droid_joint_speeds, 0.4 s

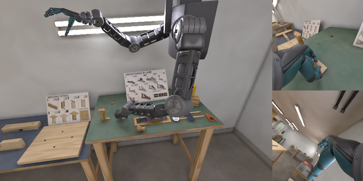R joints 67 -2 -43 78 1 -45 37, 720 126 698, 75 35 -57, 52 24 82, 96, tips 15 -12 123, 21 106 124, 4 106 125, -13 107 122. L joints 3 26 -41 83 32 -28 21, 429 91 17, -10 -36 -93, -97 25 0, 8, tips 17 -31 106, 18 -64 108, 6 -43 74, -10 -40 66. Torso joints 648. Base. Camera 210 853 680, 11 -87 -47, -99 -10 -5

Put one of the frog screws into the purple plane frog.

[0.00, 0.00, 0.00, 0.00, 0.00, 0.00, 0.00, 0.00, 0.000, 0.000, 0.000, 0.000, 0.000, 0.000, 0.000, 0.000, 0.000, 0.000, 0.000, 0.000, 0.09, 0.17, -0.17, 0.05, 0.32, 0.03, -0.21, 0.92, 0.000, 0.000, 0.000, 0.000, 0.000, 0.000, 0.000, 0.000, 0.000, 0.000, 0.000, 0.000, 0.000, 0.000, 0.000, 0.000]
